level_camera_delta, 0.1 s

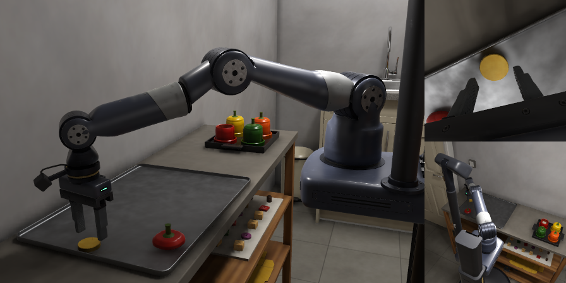R -274 421 786, 1 100 1, -85 0 53, 58. Base. Camera 461, -1 28 96, 100 3 0

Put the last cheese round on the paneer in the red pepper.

R496506492499499500500 B500500500
